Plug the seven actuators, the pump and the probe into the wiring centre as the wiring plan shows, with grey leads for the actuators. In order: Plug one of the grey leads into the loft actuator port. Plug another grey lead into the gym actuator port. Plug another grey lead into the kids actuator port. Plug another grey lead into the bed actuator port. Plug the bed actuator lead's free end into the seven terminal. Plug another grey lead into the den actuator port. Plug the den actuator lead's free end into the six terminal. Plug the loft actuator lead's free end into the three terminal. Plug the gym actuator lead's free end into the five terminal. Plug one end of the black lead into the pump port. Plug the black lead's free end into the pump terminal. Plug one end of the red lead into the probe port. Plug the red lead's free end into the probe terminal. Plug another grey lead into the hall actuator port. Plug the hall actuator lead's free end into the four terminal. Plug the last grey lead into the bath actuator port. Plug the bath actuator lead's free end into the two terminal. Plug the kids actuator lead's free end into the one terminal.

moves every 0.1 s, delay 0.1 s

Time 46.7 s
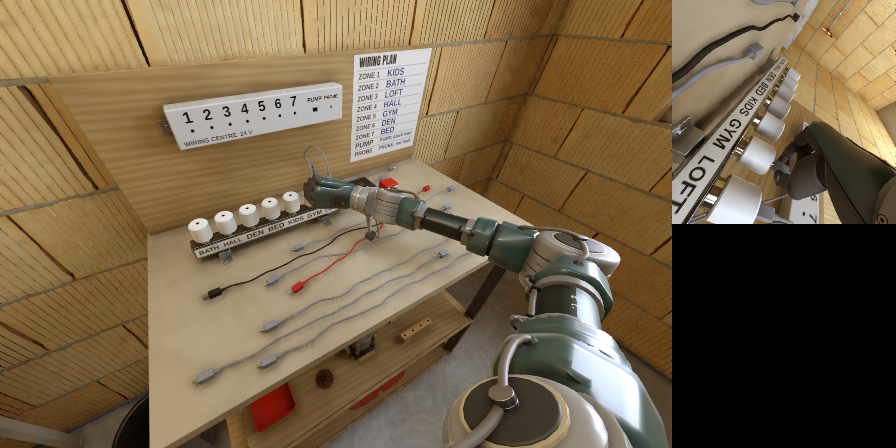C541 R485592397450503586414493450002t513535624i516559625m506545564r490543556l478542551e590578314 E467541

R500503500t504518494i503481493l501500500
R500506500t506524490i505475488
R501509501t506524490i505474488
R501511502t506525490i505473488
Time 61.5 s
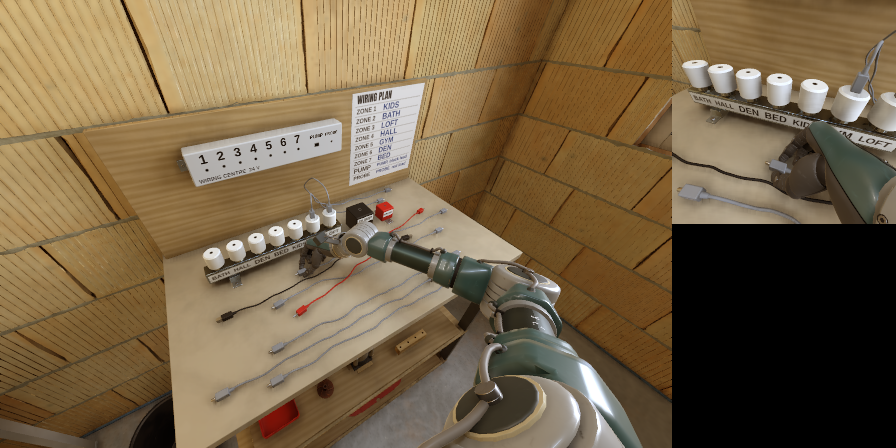C541 R478647370453584474451500587004t517533625i515561625m507544574r490540566l478539559e580598313 E467541

R499502498t498505499i500497500
R499500498t499508497i501494498r500500499
R499489498t499514495i501489496m500500497r500500497l501500497
R500474498t501517494i503485494
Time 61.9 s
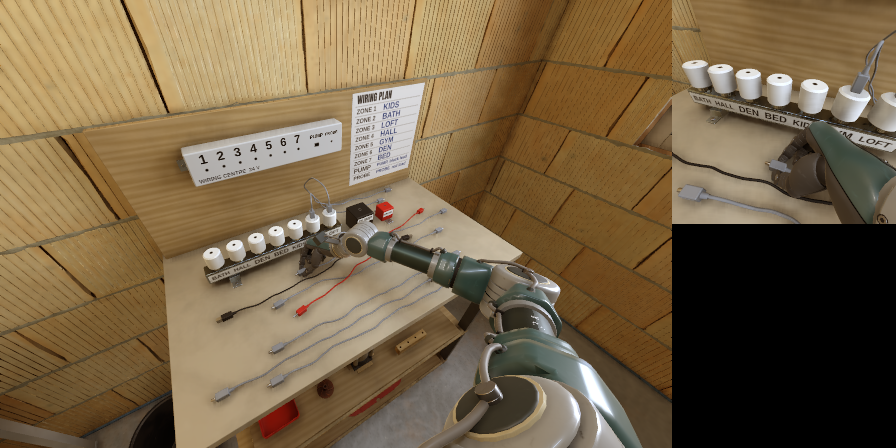C541 R478645369453585474451500587002t516535624i516560625m507544573r490540565l479539559e580597313 E467541

R501458498503498499500t501510497i502490497m500500497r500500497
R502453495506495498500t501506498i501494498m500500497r500500497l501500497
R503462493510492497500m500500497r500500497
R504476491513490497500m500500497r500500497
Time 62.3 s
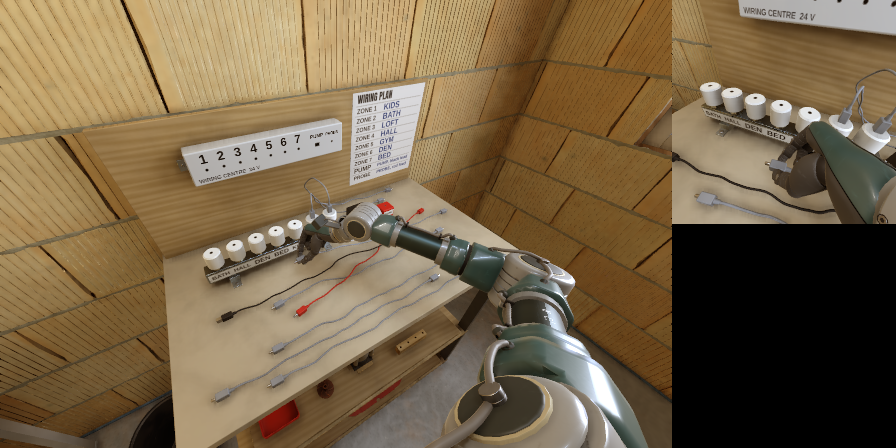C541 R479629368457588478446494584002t516535624i516560625m507544569r491540561l479539555e584590314 E467541

R504485491515489496500m500500497l500501498
R504488492515488496500m500500497r499501498
R502489492515488496500
R501489493515489496500l500501499
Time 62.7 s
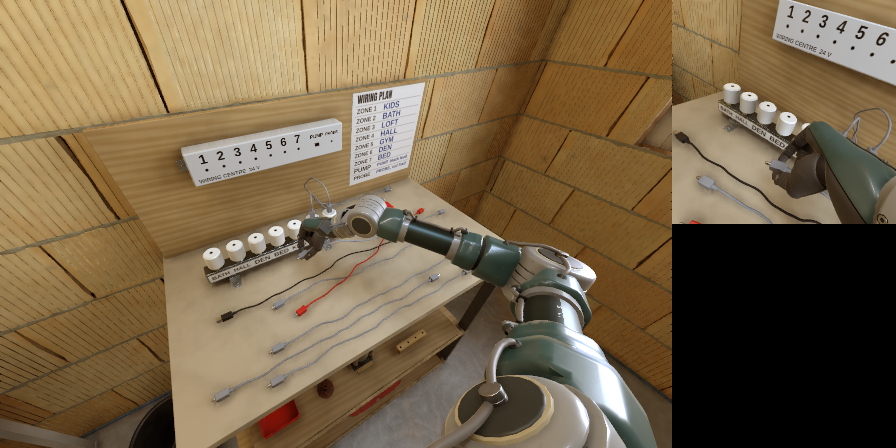C541 R481624366465593491432481571002t516535624i516560625m507544566r490540559l479540553e587586313 E467541

R498489494515489496500
R496489496515489496500r500502499
R494489499515488496500
R494490502515488496500
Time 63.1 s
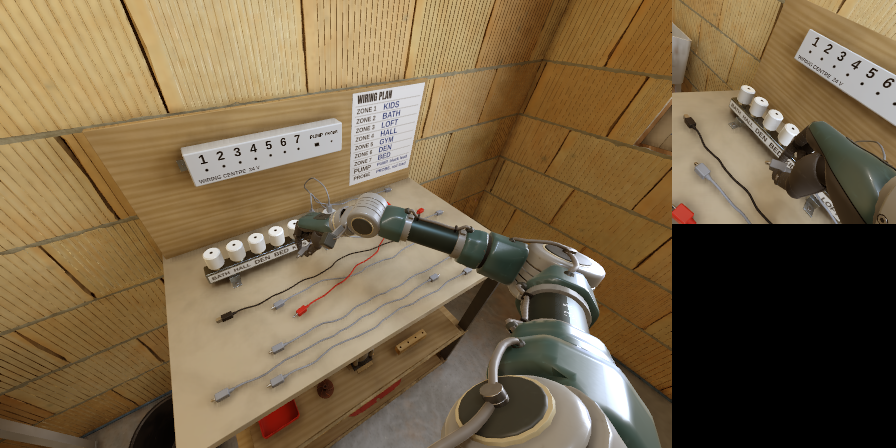C541 R480619365471595507420472554002t516535624i516560625m507544566r490542558l479541552e588584314 E467541

R495490504515489496500
R496490505515489496500
R496490505515489496500
R496490505515489496500
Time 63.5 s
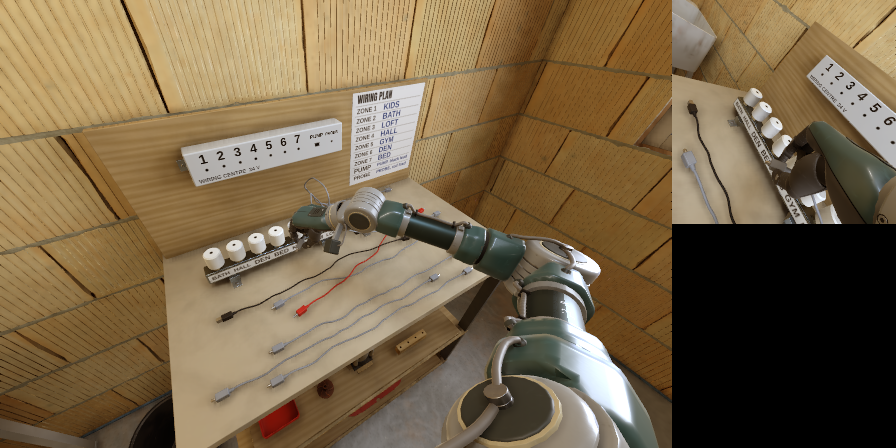C541 R478615369474593525411467530002t516535624i516560625m507544566r490542558l479541552e586584315 E467541

R497491505515489496500
R498491506515488496500t501506499
R498491506515488495500
R497491506515489496500
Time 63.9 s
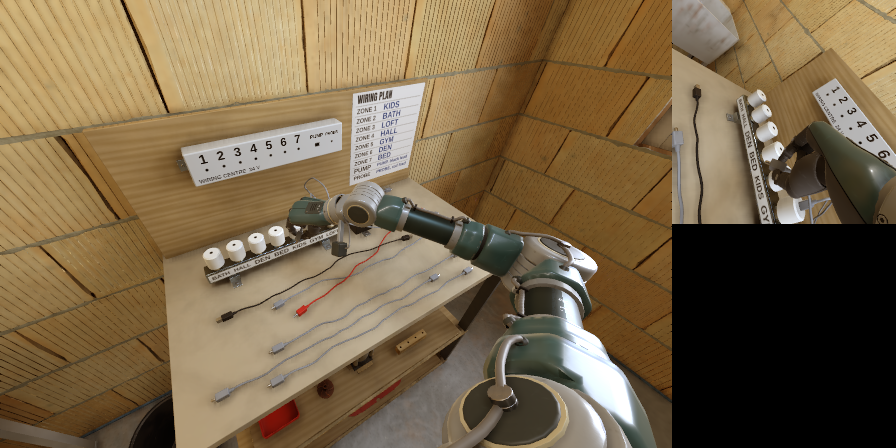C541 R478612372475589539406469511002t517535625i516560625m507544566r490542558l479541552e585583316 E467541

R497491506515489496500
R498491507515489496500
R498491507515488496500
R498491506515488496500
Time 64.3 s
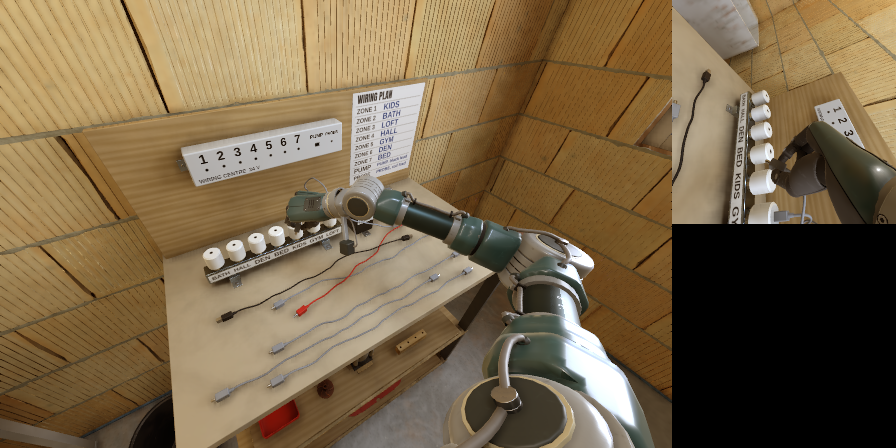C541 R477608376472580553404474489002t517535625i516560625m507544566r490542558l479541552e585582317 E467541

R498491506515489495500
R498491507515489496500
R498491507515488496500
R499492507515488496500
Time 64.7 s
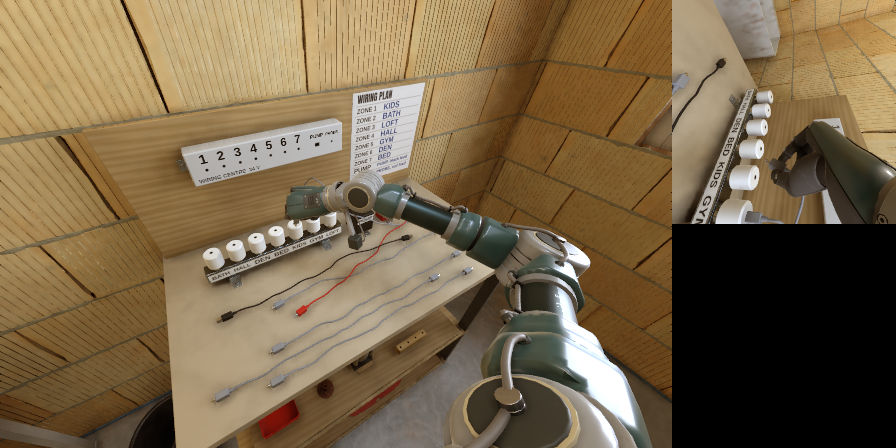C541 R476604380467569564406485469002t517535625i516560625m507544566r490542558l479541552e583582318 E467541

R498492507515489496500
R497495508515489496500
R495505511512491496500
R493516514509494497500
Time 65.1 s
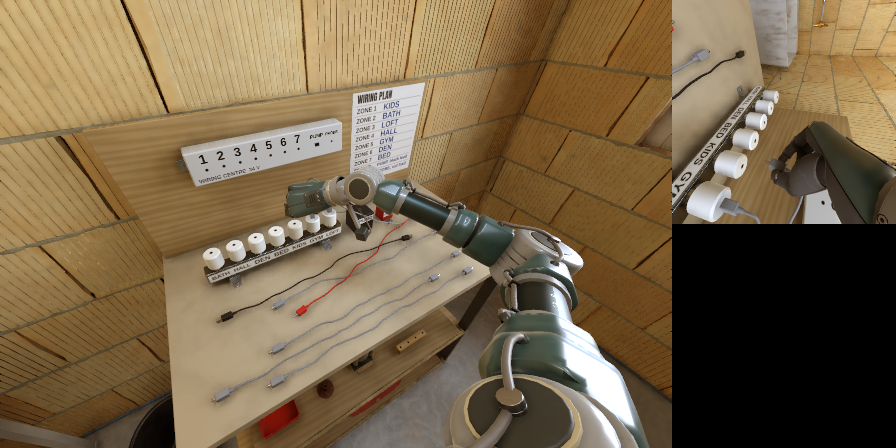C541 R475603385461558571412498453002t517535625i516560625m507544566r490542558l479541552e581583319 E467541

R492523513505497499500
R493522510
R496514505
hold
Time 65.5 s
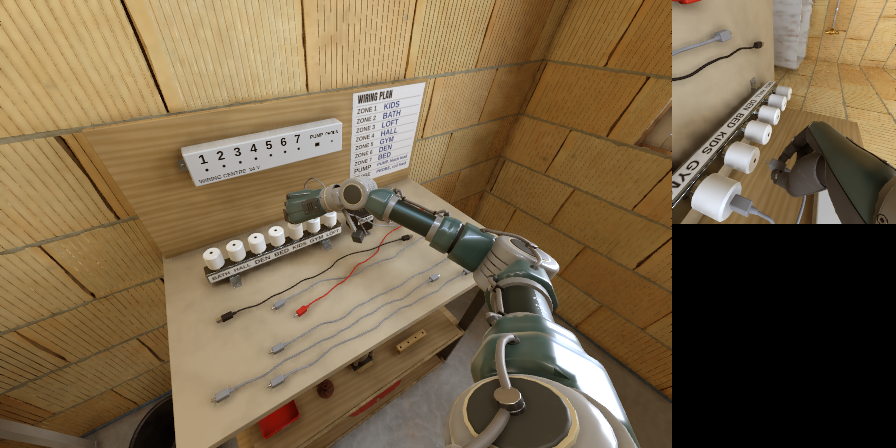C541 R472611390459555573413501451002t517535625i516560625m507544566r490542558l479541552e577588320 E467541

hold
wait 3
R500499499
hold
hold
